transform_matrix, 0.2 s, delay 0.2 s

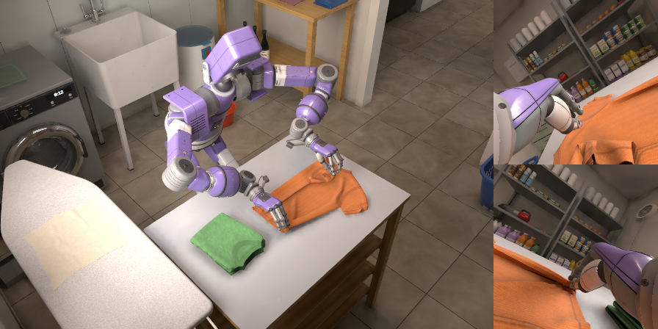R 597 -157 855, 69 0 -72, 71 -14 69, 0, tips 14 41 125, 22 52 126, 2 51 125, -12 47 122. L 567 152 889, 55 0 -84, -84 -6 -54, 6, tips 13 -36 124, 24 -56 127, 4 -57 126, -13 -56 122. Base. Camera 1299 -953 2102, -56 49 -67, 69 73 -3
right matrix: 0.104 0.713 0.694 0.597 0.990 -0.143 -0.001 -0.157 0.099 0.687 -0.720 0.855; gripper: 0.000; thumb: 0.014 0.041 0.125; index: 0.022 0.052 0.126; middle: 0.002 0.051 0.125; ring: -0.012 0.047 0.122
left matrix: 0.046 -0.837 0.545 0.567 -0.998 -0.058 -0.004 0.152 0.035 -0.544 -0.838 0.889; gripper: 0.006; thumb: 0.013 -0.036 0.124; index: 0.024 -0.056 0.127; middle: 0.004 -0.057 0.126; ring: -0.013 -0.056 0.122
base: 0.000 0.000 0.000

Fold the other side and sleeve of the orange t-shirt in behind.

right matrix: 0.104 0.713 0.694 0.597 0.990 -0.143 -0.001 -0.157 0.099 0.687 -0.720 0.854; thumb: 0.020 0.078 0.105; index: 0.018 0.028 0.115; middle: 0.005 0.040 0.119; ring: -0.012 0.048 0.122
left matrix: -0.023 -0.918 0.395 0.610 -1.000 0.021 -0.009 0.151 0.000 -0.395 -0.919 0.896; gripper: 0.046; thumb: 0.014 -0.016 0.124; index: 0.022 -0.078 0.126; middle: 0.004 -0.075 0.125; ring: -0.013 -0.077 0.122
